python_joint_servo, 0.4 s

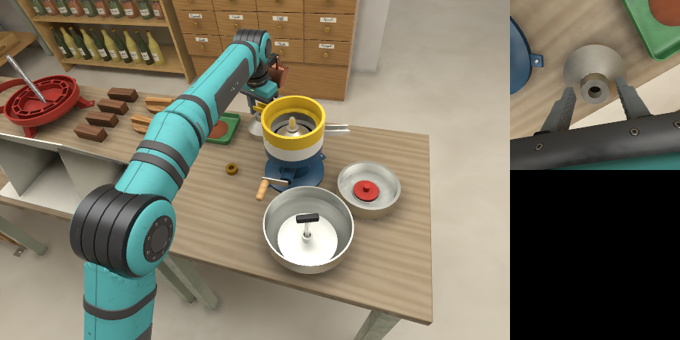R joints 9 37 61 0 82 21, 993 -154 74, 0 0 -100, 50 86 0, 56. Camera 274 -343 721, 60 20 -78, 18 -98 -12
arm.servo_j([0.163, 0.639, 1.061, -0.002, 1.435, 0.365])
arm.gripper.move(0.056)

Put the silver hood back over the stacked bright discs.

arm.servo_j([0.164, 0.640, 1.052, 0.000, 1.446, 0.360])
arm.gripper.move(0.028)
